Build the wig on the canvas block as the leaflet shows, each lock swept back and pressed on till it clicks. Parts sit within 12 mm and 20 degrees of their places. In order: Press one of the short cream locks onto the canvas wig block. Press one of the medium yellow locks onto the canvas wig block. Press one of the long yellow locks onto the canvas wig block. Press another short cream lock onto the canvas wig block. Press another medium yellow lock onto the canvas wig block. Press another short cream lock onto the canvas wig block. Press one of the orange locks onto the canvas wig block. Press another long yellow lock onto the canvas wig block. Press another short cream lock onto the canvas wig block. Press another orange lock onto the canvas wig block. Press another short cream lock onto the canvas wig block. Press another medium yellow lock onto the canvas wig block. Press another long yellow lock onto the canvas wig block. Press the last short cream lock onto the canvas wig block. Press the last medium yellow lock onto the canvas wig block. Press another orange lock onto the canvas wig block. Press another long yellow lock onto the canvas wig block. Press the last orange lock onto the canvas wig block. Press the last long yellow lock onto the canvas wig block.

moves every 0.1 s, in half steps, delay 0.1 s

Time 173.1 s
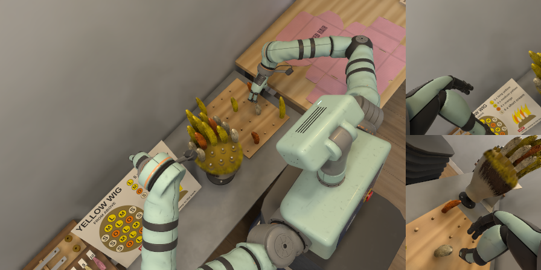C565 R522788419500600500430500429028t513519604i520559605m505559605e609743434 L447689312500600500579500439081t513510603i518411604m503410605e462687236

hold
hold
R501508499
R504522498
R504538498500504500500
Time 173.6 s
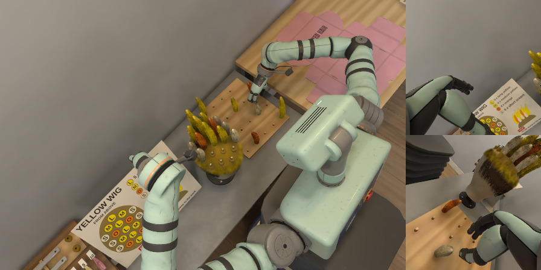C565 R523790418500600500430500428028t513519604i520559605m505559605e609745434 L447689312500600500579500439081t513510603i518411604m503410605e462687236

R506552500500506500500
R504560498501504501500
R503562497501504501500t500503500i500498500m500497500
R504550496i500499500m500499500
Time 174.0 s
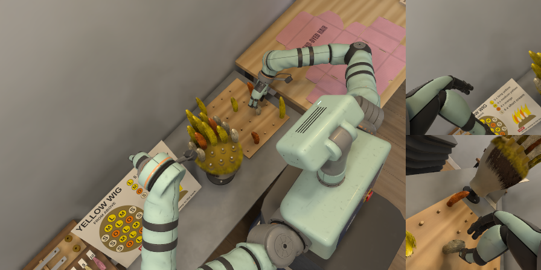C565 R523804419500600500427500431027t513520604i520559605m505559605e610752431 L447689312500600500579500439081t513510603i518411604m503410605e462687236

R506536494t501510498i499496499m500495498
R504518496t499500500i500500501m501500500
Rt500507499i500497500m500496499
Rt501514496i499493498m500493498
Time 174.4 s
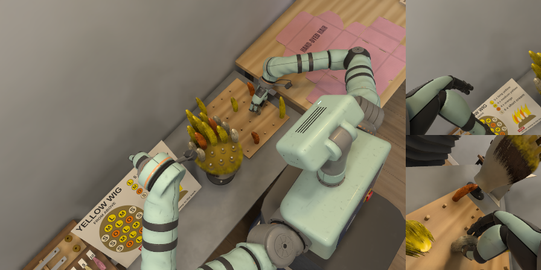C565 R524809418500600500427500431019t513524604i520557605m505556605e611755430 L447689312500600500579500439081t513510603i518411604m503410605e462687236

Rt502521492i499489496m499489496
Ri499491497
R501494499t501518493i499491498m500488496
R501482499
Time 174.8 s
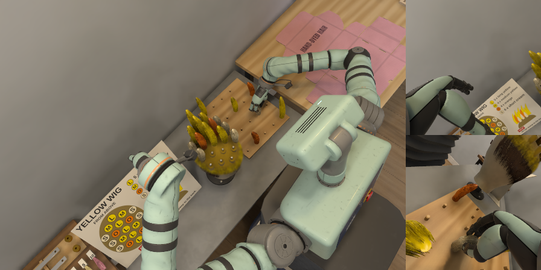C565 R524809418500600500427500431013t514529603i520553604m505555605e611754430 L447690312500600500579500439081t513510603i518411604m503410605e462687236

R501466496t501518493m500487495
R503442489
R504420482
R502408472
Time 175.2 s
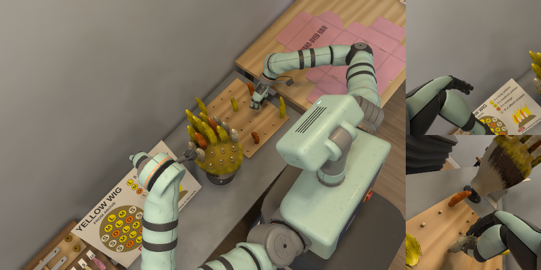C565 R524797416500600500427500431013t513528603i520553605m505554605e612747432 L447689312500600500579500439081t513510603i518411604m503410605e462687236

R501400465
R500400456499498499500
R497402451499496499500
R495406445
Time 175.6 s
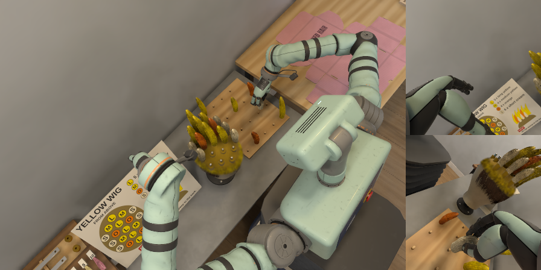C565 R524776407500600501428501431013t513528603i520552605m505554605e611736435 L447689312500600500579500439081t513510603i518411604m503410605e462687236

R492408439497498500500
R489412437497496500500
R486416434
R483420428497496500500
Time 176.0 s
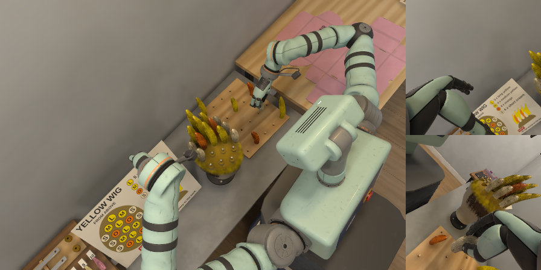C565 R522757393501600500429500429013t513528603i520552605m505554605e603728437 L447690312500600500579500439081t513510603i518411604m503410605e462687236

R479422424
R473428421499496501500
R469434420499496501500
R464440419499496499500
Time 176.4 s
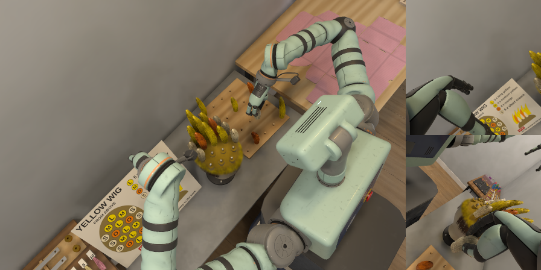C565 R516741376501600500431500427013t513528603i520552605m505554605e585720437 L447690312500600500579500439081t513510603i518411604m503410605e462687236

R459446416497496500500
R453454416
R449460415499498501500
R442470416499496501500
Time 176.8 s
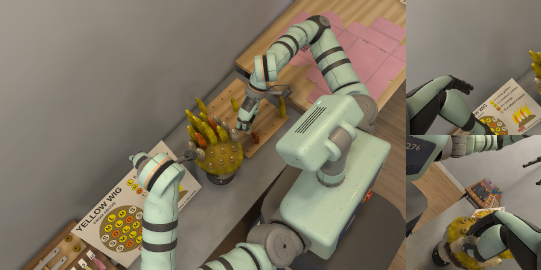C565 R506731357502600499433500426013t513528603i520552605m505554605e562711431 L447690312500600500579500439081t513510603i518411604m503410605e462687236

R436482419
R428494425
R424504432499498504500
R422516448
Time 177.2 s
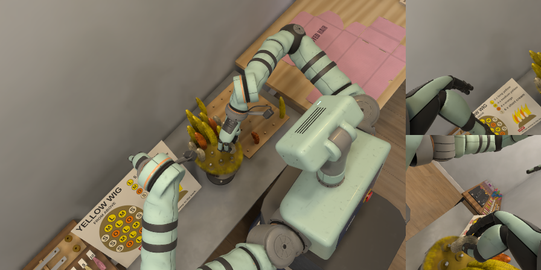C565 R491730340502600499435500424013t513528603i520552605m505554605e542707418 L447690312500600500579500439081t513510603i518411604m503410605e462687236

R426526468e442532456
R445528491e464538474
R465522508
R483512512t500518493i499493498m499487494
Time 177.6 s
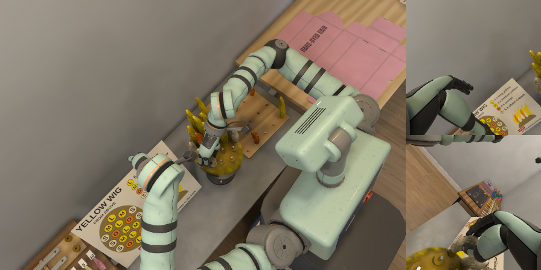C565 R478736336501600499435500424013t513528603i520552605m505554605e534713411 L447690311500600500579500439081t513510603i518411604m503410605e462687236

hold
Rt500520493i499492498m500486494
hold
hold
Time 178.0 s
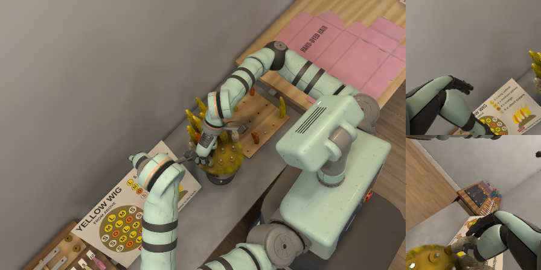C565 R477736337500600498435499424012t513528604i520552605m505554605e534714411 L447690312500600500579500439081t513510603i518411604m503410605e462687236

hold
hold
R506498503
hold
